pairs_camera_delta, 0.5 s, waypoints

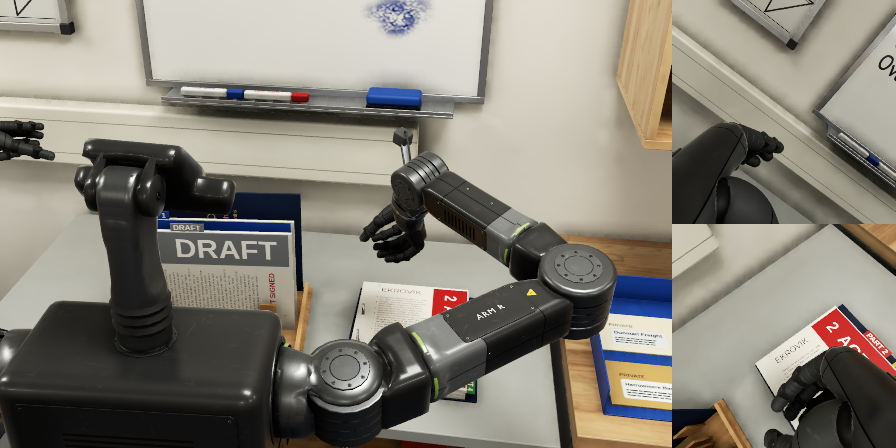R 65 25 1417, -69 42 58, 70 21 68, 15, tips 15 32 124, 21 62 125, 4 62 125, -13 63 122, -27 65 110. L -505 -141 1381, 85 4 52, 44 46 -77, 96, tips 15 12 123, 21 -106 124, 4 -106 125, -13 -107 122, -28 -104 102. Base. Camera 1823, -1 -86 -50

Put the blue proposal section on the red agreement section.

R: position x=-127 y=-56 z=-7 rotation rx=+15.7 ry=-14.2 rz=-24.7 grip=-1 thumb thumb_x=+0 thumb_y=+0 thumb_z=+0 index index_x=+0 index_y=+0 index_z=+0 middle middle_x=+0 middle_y=+0 middle_z=+0 ring ring_x=+0 ring_y=+0 ring_z=+0 little little_x=+0 little_y=+0 little_z=+0 | L: position x=+0 y=+0 z=+0 rotation rx=+0.0 ry=+0.0 rz=+0.0 | base forward=+0 left=+0 turn_left=+0.0
